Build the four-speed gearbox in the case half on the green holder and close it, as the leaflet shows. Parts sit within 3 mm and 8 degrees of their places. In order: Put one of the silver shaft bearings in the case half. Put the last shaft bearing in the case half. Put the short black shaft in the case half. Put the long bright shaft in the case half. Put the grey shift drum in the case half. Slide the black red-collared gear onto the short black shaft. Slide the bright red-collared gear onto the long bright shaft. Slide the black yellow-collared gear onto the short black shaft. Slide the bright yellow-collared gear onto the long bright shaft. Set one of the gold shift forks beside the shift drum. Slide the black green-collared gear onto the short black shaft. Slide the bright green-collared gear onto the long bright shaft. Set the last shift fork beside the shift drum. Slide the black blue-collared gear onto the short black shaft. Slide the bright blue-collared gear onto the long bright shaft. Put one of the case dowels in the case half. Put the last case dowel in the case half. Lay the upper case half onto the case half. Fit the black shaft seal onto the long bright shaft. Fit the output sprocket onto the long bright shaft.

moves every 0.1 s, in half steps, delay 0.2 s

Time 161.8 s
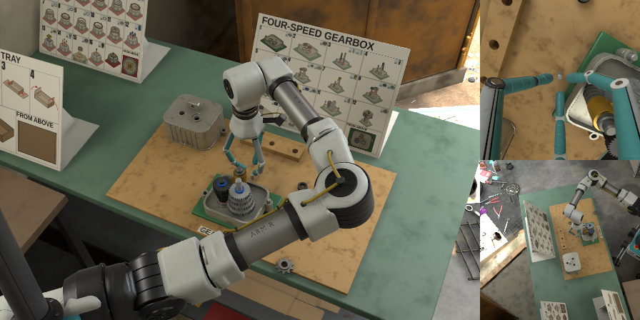C550 R486773474501600500451500413024t500481699i516509699m484510699e531701397

R500542497
R500528497
hold
hold
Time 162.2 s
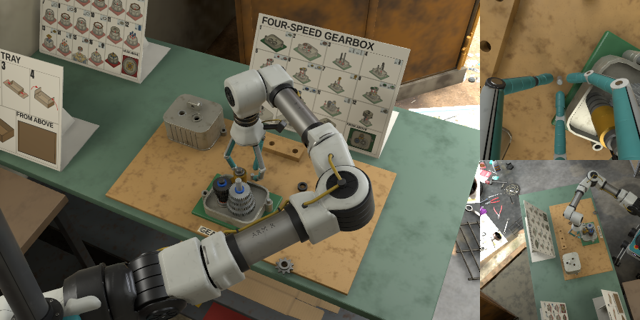C550 R487779474501600500451500413024t500481699i516509699m484510699e532704397

hold
R498498499
hold
hold
hold
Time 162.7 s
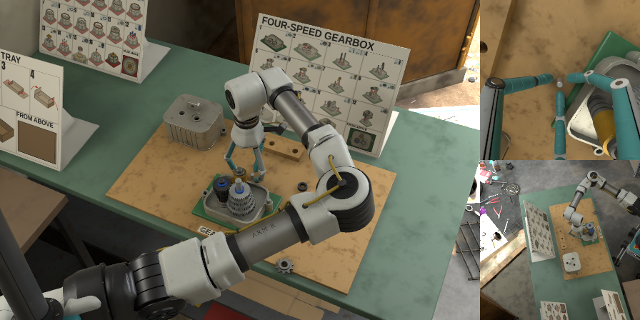C550 R487781474501600500451500413024t500481699i516509699m484510699e532705397

Rt500505500i496498500m504498500
Rt500510500i492495500m508495500
Rt500503499i496498499m504497499
Rt500500501i500500501m500500501
Rt500502501i498499501m502499501
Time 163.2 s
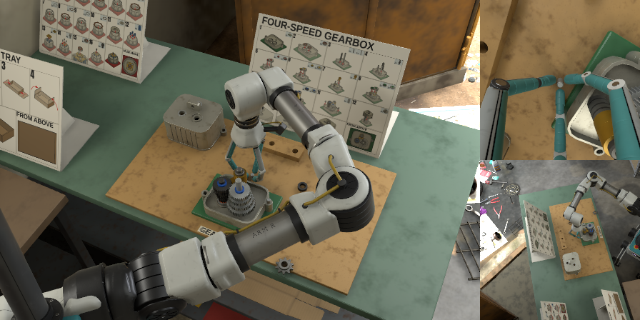C550 R487781474501600500451500413011t500488699i511506699m489507699e532705397

Rt500503499i497498499m503498499
Rt500508497i490494496m510494496
Rt500501500i499499500m501499500
Rt500505500i495498499m505497499
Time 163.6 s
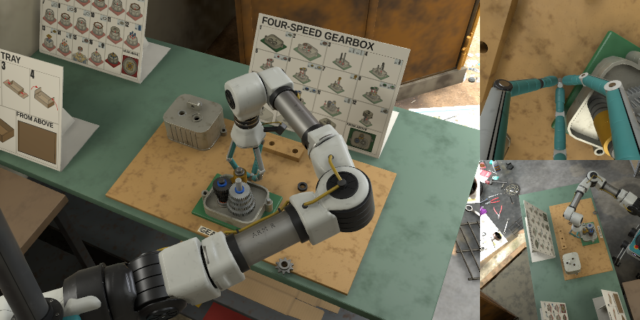C550 R487781474501600500451500413008t500490699i509505699m491505699e532705397

Rt500508498i490495497m509495497
R498488496i489494496m510494496
R498472496i490494496
R498444496t500506498i492495497m509495497
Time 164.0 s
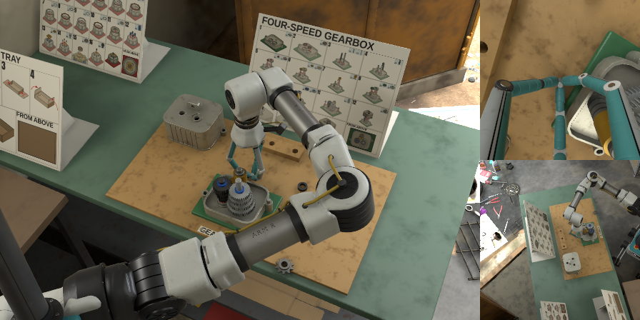C550 R487781474501600500451500413005t500491699i508505699m492505699e532705397

R500416497m508495497
R494392495
R486378491t500505498
R467380480500508500500m507495497
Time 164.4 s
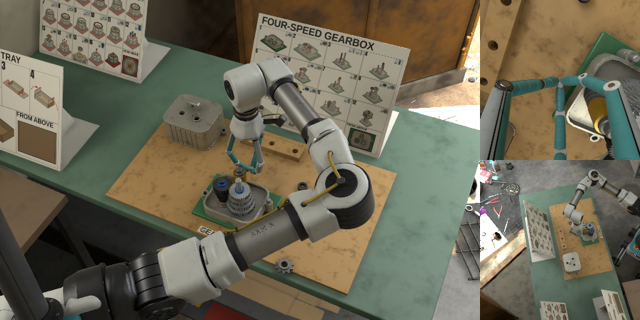C550 R487774474501600500451500413005t500491699i508505699m492505699e532702397

R441396464500524500500i492496497
R417426450500544500500t500506498m508495497
R397460439500562500500i491495496m509495496e475444495
R393496435500570500500t500507498
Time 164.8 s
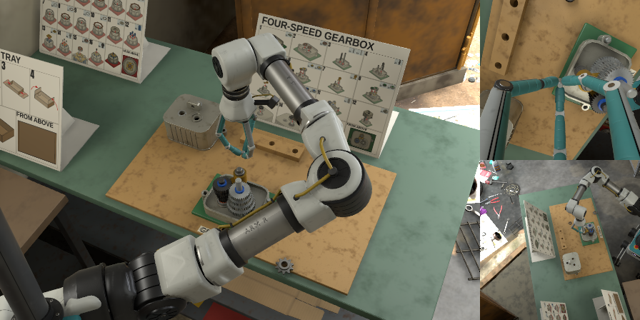C550 R481753471501600500444501417005t500491699i508505699m492505699e528690395

R393526435499568502500
R409556443500554503500i490495496
R432582457500534503500
R458588473
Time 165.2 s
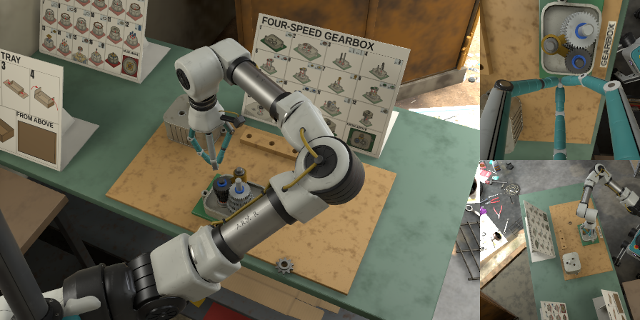C550 R464753460502600500418501443005t500491699i508504699m492505699e523680394

R479578485i491495496
R491552492
R498528496
hold
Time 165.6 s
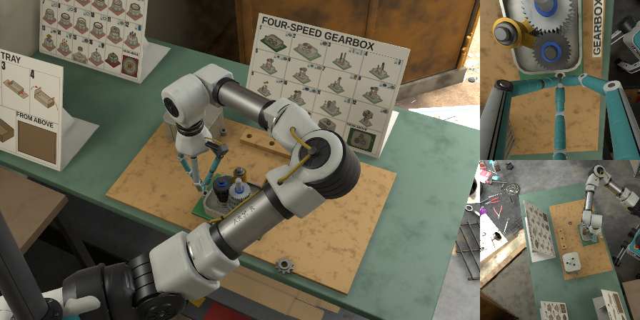C550 R457767456501600500412501452005t500491699i508505699m492505699e522679397

hold
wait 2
R500502497
R501506498
R501510498
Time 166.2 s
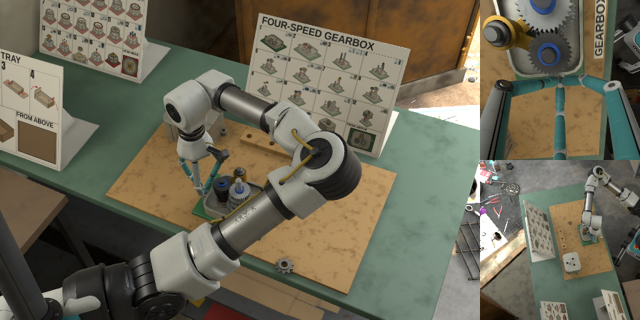C550 R457769456500600500412500452005t500491699i508505699m492505699e523681398

R500510500
R498510499
R498510499
hold
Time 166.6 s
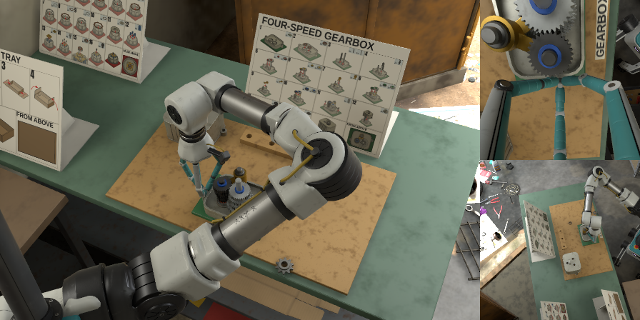C550 R457771456500600500412500452005t500491699i508505699m492505699e523682398

hold
R498500496
hold
hold
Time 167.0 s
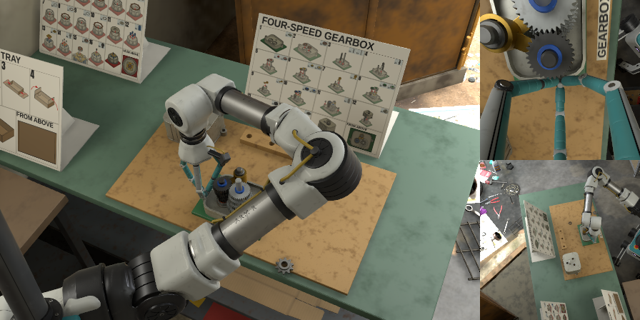C550 R457772456500600500412500452005t500491699i508505699m492505699e523682399

hold
Rt500503498i495497498m505497498
Rt500501500i500500501m501500500
Rt500499500i501501500m499500500
Rt500498500i501501500m499501500
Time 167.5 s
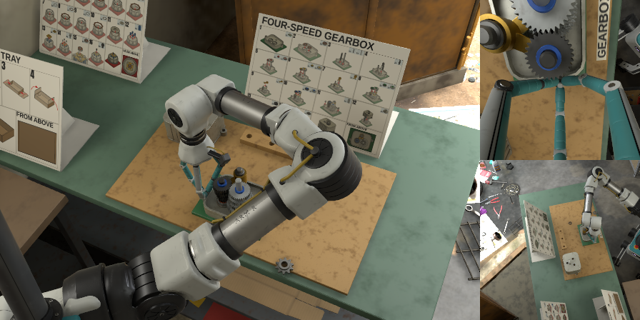C550 R457773456500600500412500452005t500491699i508505699m492505699e523682399

Rt500498500i502501500m498501500
Rt500497500i502501500m498501500
Rt500494500i505502500m496502500
Ri504502500m496502500
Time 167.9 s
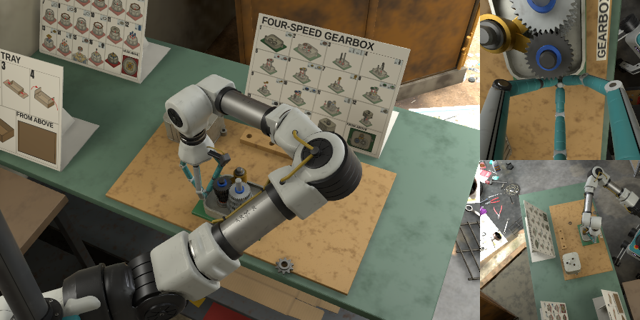C550 R457773456500600500412500452009t500489699i510506699m490506699e523682399

Ri503502500
hold
R498490499
R498476499
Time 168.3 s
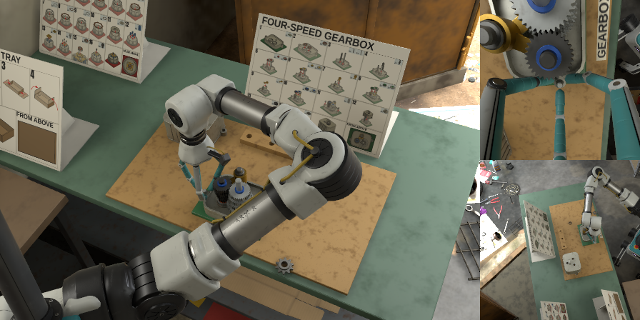C550 R457773456500600500412500452019t500483699i514508699m486508699e523682399

R498454499
R497432497
R497426497
R497432497
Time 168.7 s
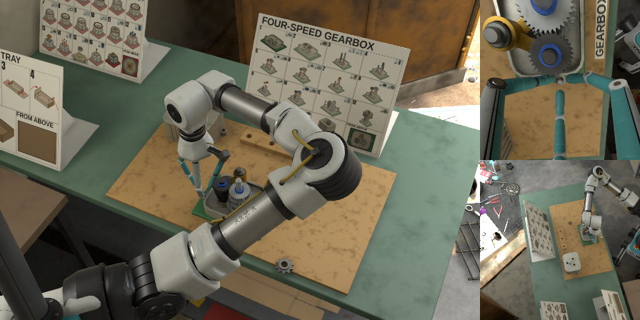C550 R457768456500600500412500452021t500483699i515509700m486508699e523681398

R500450497
hold
hold
hold
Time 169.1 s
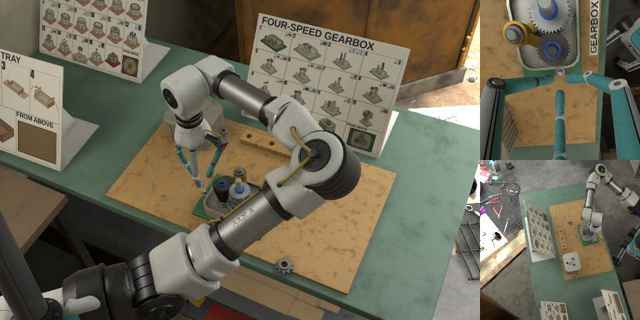C550 R457758456500600500412500452021t500483699i515509700m486508699e522678395

hold
R496482502t500497500i503502500m497502500e499502507
R494470511t500491500i508504500m492505500
R491466536500494500500t500486500i512507500m488507500
R486472564500488500500t500483500i515508500m485508500
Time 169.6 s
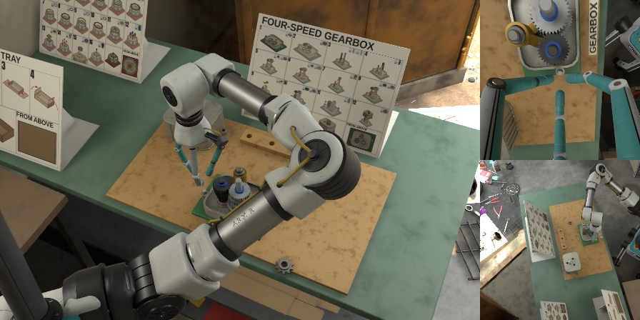C550 R457757456500600500412500452022t500482699i515509700m485509699e521677395

R479482592500476500500t500483500i515509500m485509500
R474488611500466500500t500483500i515509500m484509500
R472494619500460500500t500483500i515509500m485509500
R472496622501458498500t500483500i515509500m485509500
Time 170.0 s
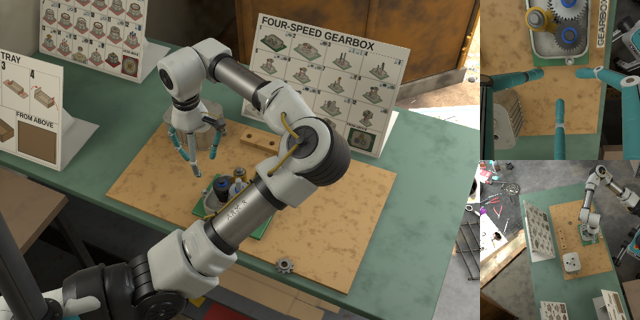C550 R455753465500600499415500447060t500462699i532518700m469518699e516672401

R472496622503456500500t500483500i516509500m485509500
R474494623503456500500t500484500i516509500m485509500
R472494622502456501500t500484500i515509500m485509500
R472496622502458501500t500483501i515508500m485508500e429528589
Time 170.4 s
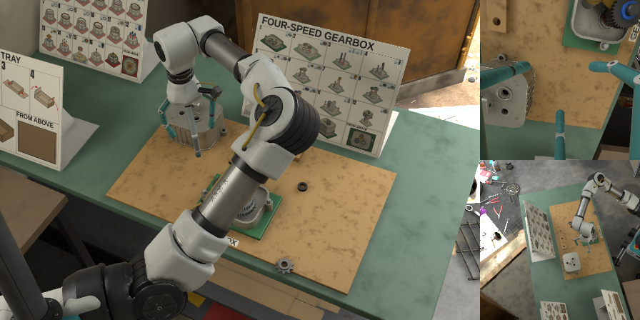C550 R451752486501600499430500429105t500440699i551530700m449530700e504669415

R474498613503464503500t500483500i515508499m485508499e431530583
R477502600504474501500t500484500i514508500m485508500e435530573
R483510571503484500500e451526553
R488518542i504503500
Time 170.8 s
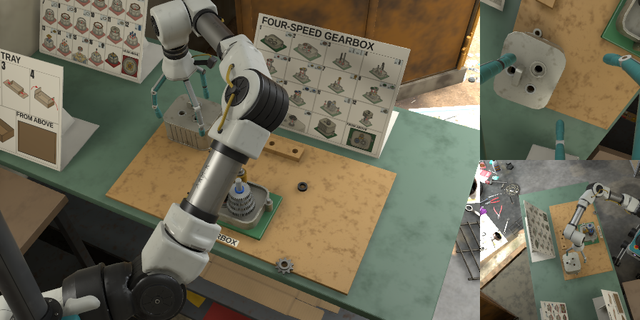C550 R446752506501600498449499414151t500417700i571541700m430541700e491671429

R495518519
hold
hold
R498498496
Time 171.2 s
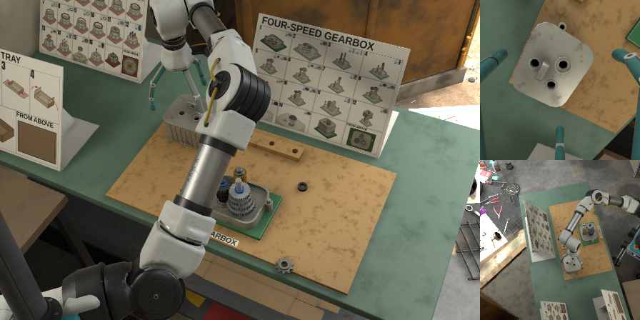C550 R444754516501600499455499411172t500407700i580546700m419546700e485674436

hold
hold
hold
R500512497
R501528496
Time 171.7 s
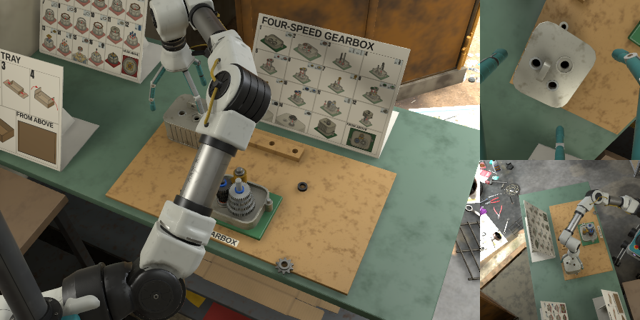C550 R444755517501600500455500411172t500407700i580546700m419546700e485674436

R501550496
R500562497
R500562497
R500552497
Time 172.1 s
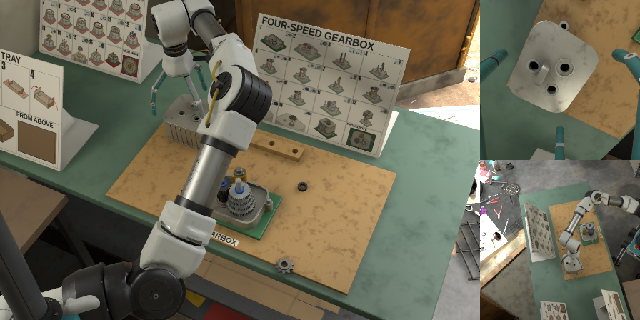C550 R444761516501600499455500411172t500407700i580546700m419546700e485675437

R500532497
hold
hold
hold
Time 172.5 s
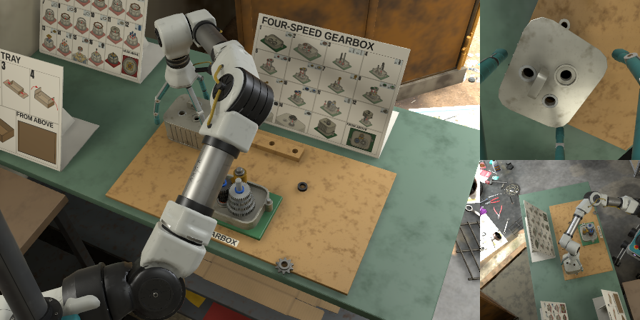C550 R445769516501600499455500411172t500407700i580546700m419546700e486678438

hold
Rt500505500i496497500m504498500
hold
Rt500505500i496498500
Rt500505500i496498500m503498500
Ri496498500m503498500
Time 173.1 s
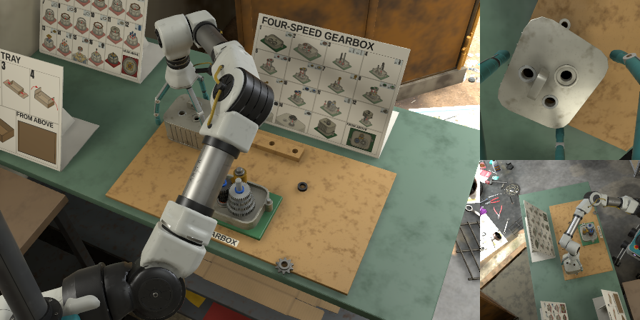C550 R445769516501600500455500411166t500410700i577545700m422545700e486678438

Rt500504500i496498500m503498500
Rt500504500i497498500m503498500
Rt500504500i497498500m503498500
Rt500499500i497498500m503498500
Ri497498499m503498499
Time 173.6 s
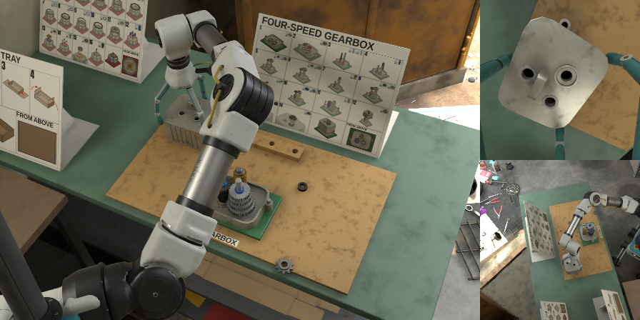C550 R445769516501600500455500411152t500418700i570541700m428542700e486678438

Ri501500500m503498500
Rt500507501i493496501m506497501
Rt500521502i476486503m523487503
Rt500533502i460477501m539478502
R498488496t500535502i456474500m544474501
R498472496i457473500
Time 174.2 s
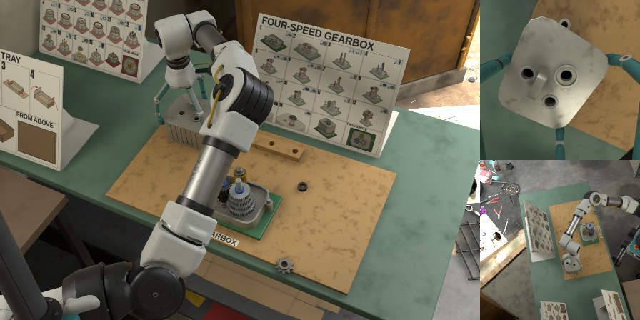C550 R445769516501600500455500411146t500419700i568540700m431540700e486678438

R498442496m543473500
R497404497
R497376495e492478488
R498362490e495484491
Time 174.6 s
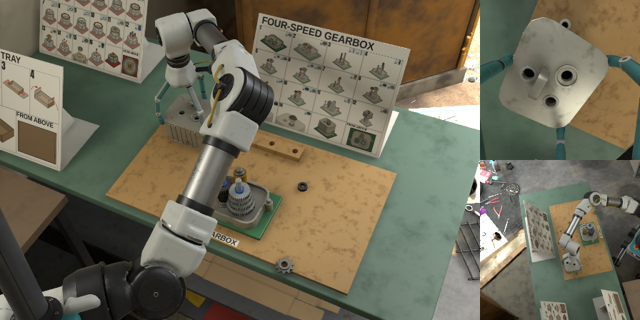C550 R445768516501600499455499411144t500421700i566540700m433541700e486678438

R506368474e510486482
R520386444e533482463
R534410414e557478441
R545432392
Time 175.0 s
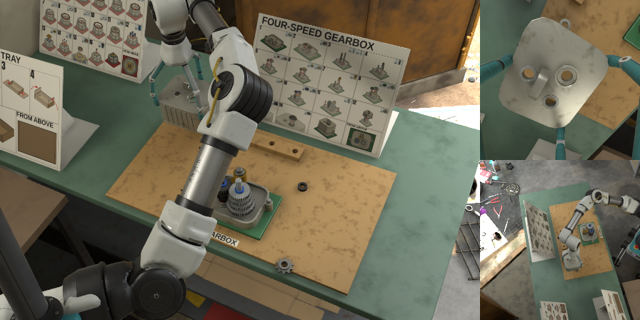C550 R445747516501600499455500411144t500421700i566540700m433540700e486673435

R548446382
R551454376e582498412
R551456376m542472500e582508412
R552456374e580518416
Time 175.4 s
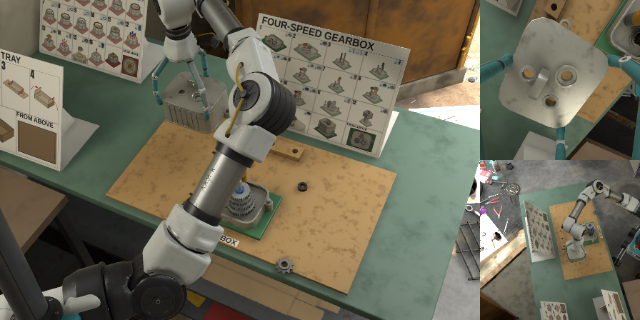C550 R452735500501600500455500411144t500421700i566540700m433540700e497670423

R549456375e577530419
R549456375e575540422
R551456376e566538420
R551456376e555524408
